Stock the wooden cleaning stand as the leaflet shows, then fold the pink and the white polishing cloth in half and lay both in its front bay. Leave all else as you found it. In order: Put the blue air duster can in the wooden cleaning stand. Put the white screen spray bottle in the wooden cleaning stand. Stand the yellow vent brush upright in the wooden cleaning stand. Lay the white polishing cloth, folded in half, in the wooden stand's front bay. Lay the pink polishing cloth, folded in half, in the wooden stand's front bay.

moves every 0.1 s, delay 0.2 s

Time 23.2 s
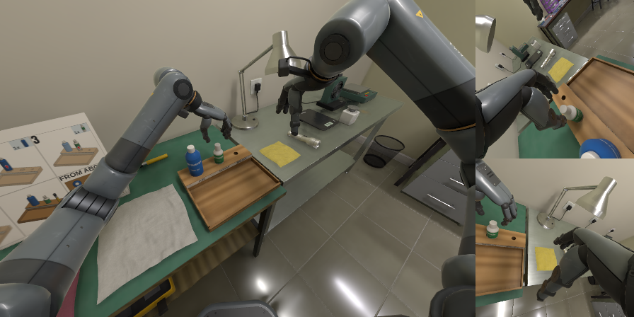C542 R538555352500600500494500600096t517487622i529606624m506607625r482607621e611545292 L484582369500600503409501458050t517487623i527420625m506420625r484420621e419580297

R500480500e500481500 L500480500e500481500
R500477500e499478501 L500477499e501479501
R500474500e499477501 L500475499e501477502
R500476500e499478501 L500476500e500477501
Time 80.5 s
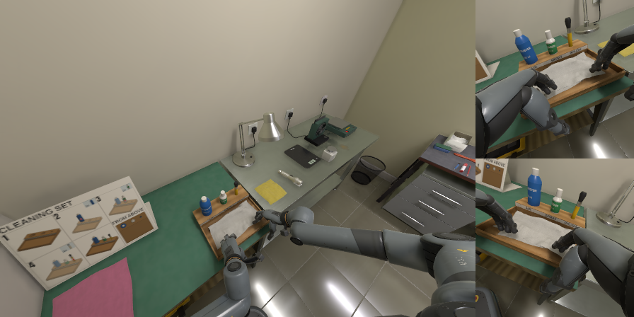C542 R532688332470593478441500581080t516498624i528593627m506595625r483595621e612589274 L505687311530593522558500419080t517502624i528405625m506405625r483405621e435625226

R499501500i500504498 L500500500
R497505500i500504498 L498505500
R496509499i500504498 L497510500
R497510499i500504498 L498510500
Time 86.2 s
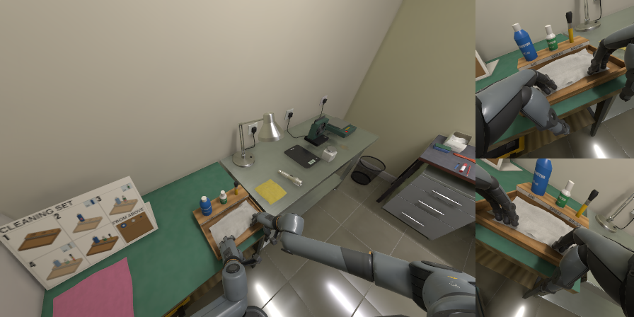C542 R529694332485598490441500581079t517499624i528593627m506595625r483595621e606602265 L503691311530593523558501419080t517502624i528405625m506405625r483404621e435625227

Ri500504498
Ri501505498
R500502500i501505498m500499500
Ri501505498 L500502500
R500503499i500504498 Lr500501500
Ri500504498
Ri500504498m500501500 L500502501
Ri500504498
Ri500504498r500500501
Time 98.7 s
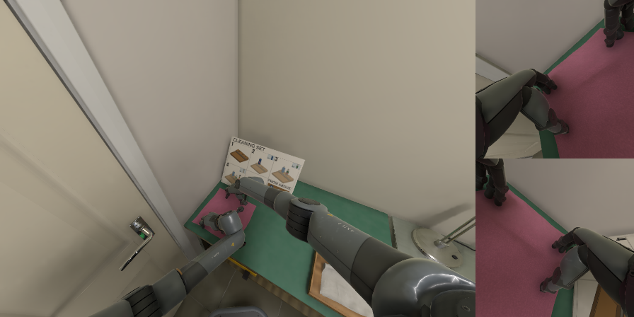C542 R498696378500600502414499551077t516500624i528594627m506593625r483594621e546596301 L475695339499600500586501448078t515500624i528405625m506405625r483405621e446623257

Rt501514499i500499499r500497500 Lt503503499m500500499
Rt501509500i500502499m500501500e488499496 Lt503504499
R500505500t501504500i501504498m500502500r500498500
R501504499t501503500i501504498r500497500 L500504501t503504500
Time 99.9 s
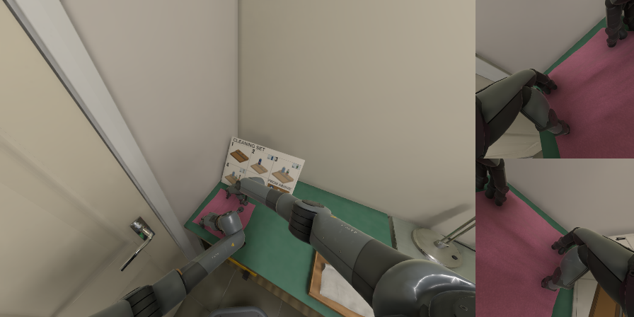C542 R498696377500600503414498551068t516506624i528591627m506589625r484588621e549597300 L475696339498600500585501448080t517502623i528406625m506405625r483405621e447623256

Ri501505498
R500503500i500504498
Rt501498500i500504498 L501503499499499500500
Ri500504498
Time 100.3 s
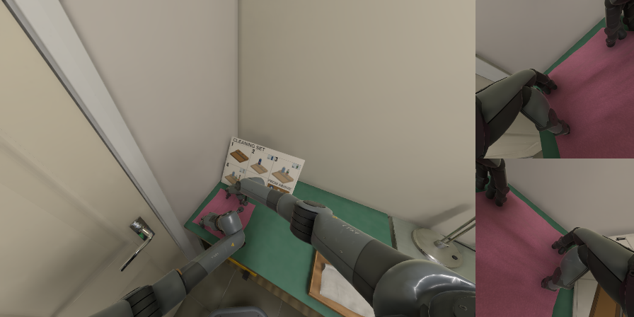C542 R498696377500600503414498551069t516505624i528593627m506589625r484588621e549598299 L475696339498600499585501448080t517502624i528406625m506405625r483405621e446623256

R501504499i500504498 L500503500
Ri500504498 L499503500500500500500t501501500
Ri500504498 Lt501500500
Ri500504498 Lt500500499
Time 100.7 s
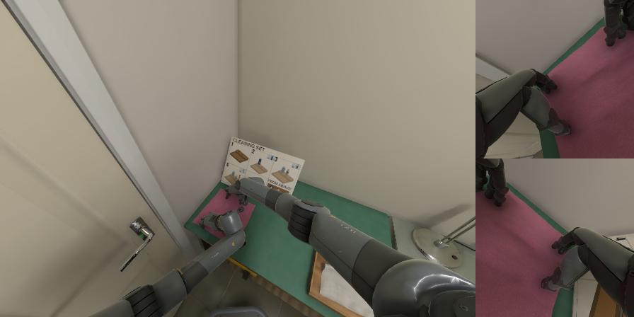C542 R498696377500600503414498551070t516505624i528593627m506589625r484588621e548597299 L475696339498600499586501448082t519503624i528405625m506404624r483405621e447623256

Ri500504498 Lt499499500
Ri500504498
Rt501503500i500502498m500499500 Lt498493501i500504500m500505500r500504500
R501503499t501507500i500500499m500498500
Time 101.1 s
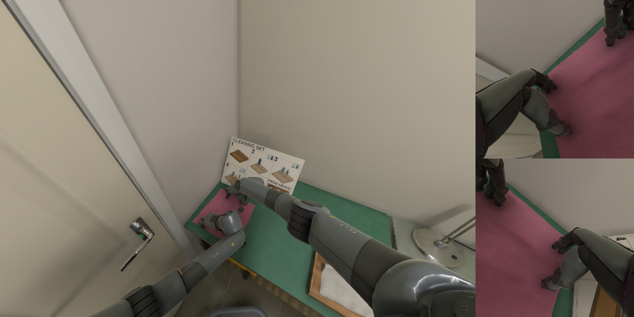C542 R498696377500600503414498551070t516505624i528593627m506589625r484588621e548597300 L475696339498600499586501448082t519504623i528405625m506404624r483405621e446623256

Rt501508500i500498499 Lr500504500
R501503499500500500500t501508500m500498500 L499504500t499494500i500504500m500505500r500504500
Rt501508500i500498500m500497500r500498500 Li500504500m500505500r500504500
R499503500t500508500i500498500 Lt500494500i500504500m500505500r500504500
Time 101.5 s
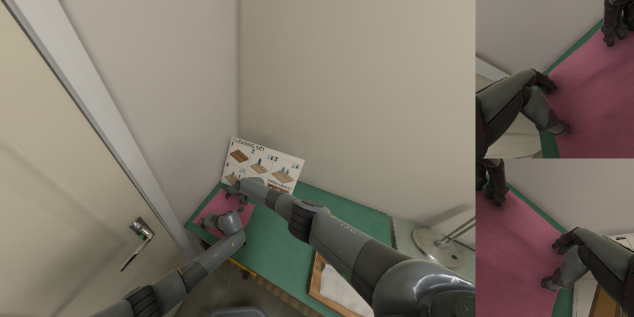C542 R498696377500600502414499551067t517506624i528593626m506588625r484588621e548597299 L475696339499600499586501448077t517501624i528408625m506407624r483409621e446623256

Rt500508500i500497500m500497500r500497500 Lt500493500i500505500m500505500r500505500
R499503500500500501500t500509500 Lm500505500
R499502500 Lt500493500i499505500m500505500r500505500
Ri500498500m500498500r500499500 Lt500492500i499505500m500505500r500505500
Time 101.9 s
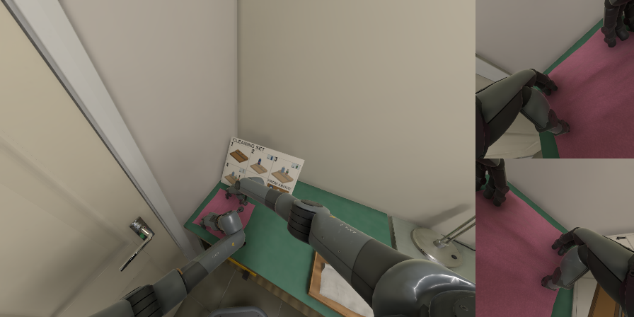C542 R498696377501600502414500551063t517508624i528591626m506585625r484586621e547597300 L475696339499600499586501448073t517499623i527410625m506410624r484414621e446623257

Rt501509499i500498499r500498500 Li499506500m500505500r500505500
Lt500492500m500505500r500505500
R498503500t501509499i500498499m500498499r500498500 Lt500492501i499506500m500505500r500505500
Rt501509500i500497500m500496500r500496500 Lm500505500r500505500
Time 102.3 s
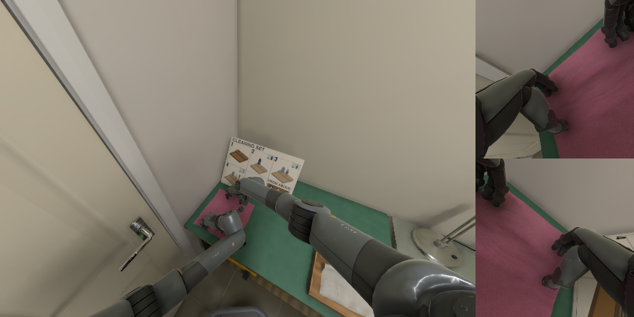C542 R498696377501600502414500551059t517510624i527588626m506583625r484584621e548597300 L475696339499600499586501448066t517496623i527413625m506414624r484420621e446623256

Rt501510500i500497500 L498504499t500492501i499505500m500505500r500506500
R498502500i500497500m500497500r500496500 Lt500494500i499505500m500505500r500506500
Rt501511500i500497500m500497500 L497504500i500505500m500505500r501506500
Rt501510499i500497500r500497500 Lm500505500r501506500
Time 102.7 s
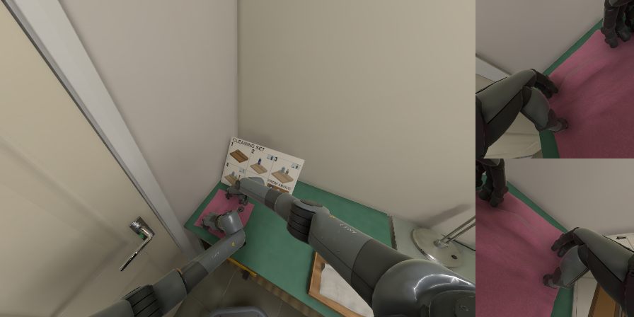C542 R498697377501600502414500551054t517512623i527585625m506579625r484581621e547597300 L475696339499600499586500448058t517493624i527418625m506419624r485425621e446623257

Rt500511499i500497500m500497500 Lt500494500i500505500m500505500r501506500
Rr500497500 Lt501494500m500505500r501506500
Rt501511499i500497500m500497500r500497500 Lt501493500m500505500r501506500
Li500505500m500505500r501506500
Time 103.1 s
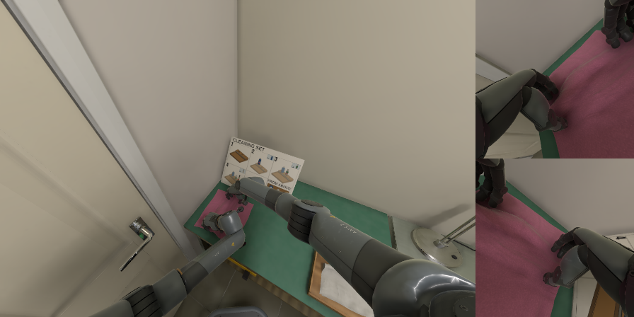C542 R498696377501600502414500551048t517515624i527582625m506577625r485578621e547597300 L475696339499600499586501448054t516492623i527419625m506424624r486432621e446623256

Rt501510499i500497500m500497500r500497500 Lt500493500m500505500r501506500
Rt501510499i500497500m500497500r500497500 Lt500493500m500505500r501506499
Ri500497499m500497499r500497500 Lt500493500i500505500m500505500r501506499
Rt501510498i500497499m500497499r500497500 Lt500492500i500505500m500505500r501506500
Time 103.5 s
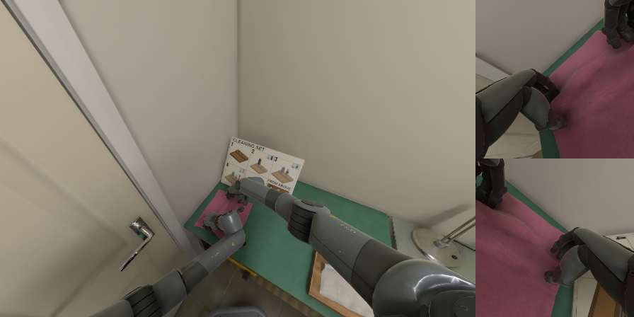C542 R498696377501600502414499551041t517519623i527580625m506574624r485575621e547597300 L475695339499600499586501448048t517490623i526421625m506430625r486439621e446623256

Rt501509499i500497500m500497500 Li500505500m500505500
Rt501508499i500498500m500498500r500498500 Lt501492500i499506500m500505500r500505500
Ri500498500m500498500r500498500 L498504499t501492500m500505500r500505500
R499503500t501507499i500497500m500498500r500497500 Lt501491500i500501500m500505500
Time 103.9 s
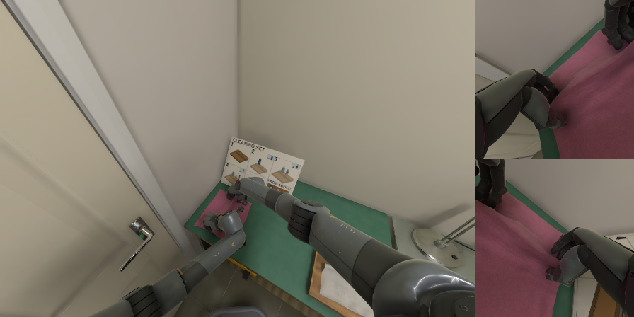C542 R498697377500600502414499551031t517525623i526576624m506570624r485571621e548597299 L475695339499600499586501448041t516487624i526422625m506437625r487447621e446623256

Rm500498500 Lt500491500m500505500
Rt500507499m500498500 Lt500491500m500505500
R498502500t500507499i500498500m500498500r500498500 L497504500t500490500m500505500
Rt500508499i500497499m500498500 Lt500489500m500505500
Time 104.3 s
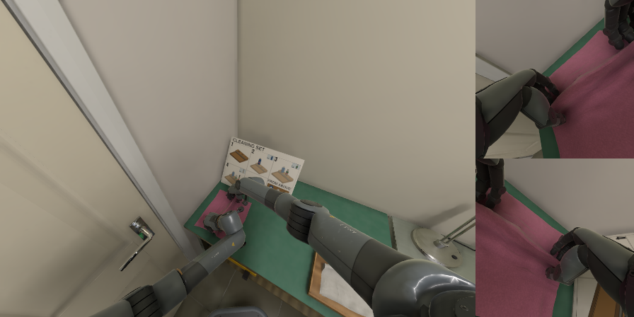C542 R498697378500600502414499551027t517527623i526573625m506567624r486568621e547597300 L475695339499600499586501448034t517483624i526423625m506443625r487452621e446623257

Rm500498500r500498500 Lt501488499m500506500
R500503500t500504499i500497499m500498500r500498500 Lt501486499m500506500
Rm500498500r500498500 Lt501485499
R499503500i500498500m500498500
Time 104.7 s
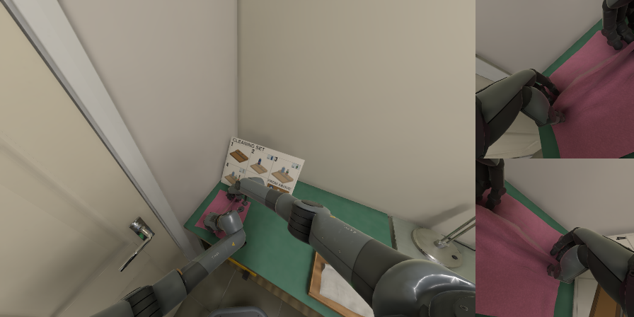C542 R498697377500600502414499551018t517533622i526571624m506565624r486566621e548597299 L476695339500600499585500448028t516481625i526423625m506449625r487452621e446623256

Rt501503500r500499500 L496504501t501487499
Rr500499500 Lt501487498
Ri500499500m500499500r500499500 Lt501487498
Rt500504499i500498500m500498500r500498500 Lt501488499
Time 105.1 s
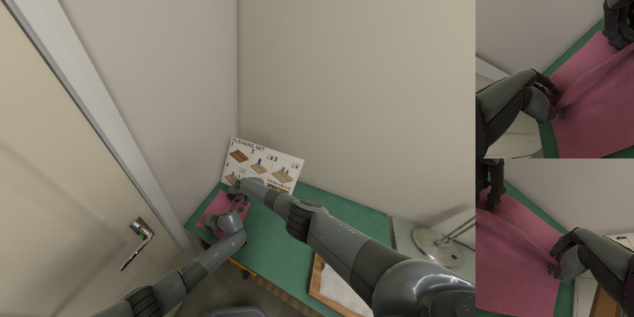C542 R498697377500600502414499551015t517534622i526569624m506563624r486564621e546597300 L476695339499600499585500448018t516473625i526423625m506453625r487452621e446623256

R499503500 L496503501
Rt500505499 Lt501489499
Ri500499500m500499500r500499500 L496504501t501487498
R499502500 Lt501489497i500504499m500502498r499493500
